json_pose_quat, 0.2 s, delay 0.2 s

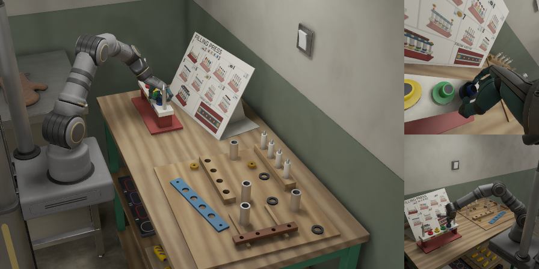R 461 316 101, 3 4 -100, 77 -64 0, 22, tips 14 15 91, 14 62 92, 5 37 53. Base. Camera -32 -1399 1085, 30 79 -54, 93 -36 0
{"arm": {"position": [0.461, 0.316, 0.101], "rotation": [0.013, -0.906, -0.422, -0.024], "gripper": 0.022, "thumb": [0.014, 0.015, 0.091], "index": [0.014, 0.062, 0.092], "middle": [0.005, 0.037, 0.053]}, "base": [0.000, 0.000, 0.000]}

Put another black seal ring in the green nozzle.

{"arm": {"gripper": 0.031, "thumb": [0.012, 0.009, 0.091], "index": [0.013, 0.069, 0.091], "middle": [0.005, 0.037, 0.060]}}
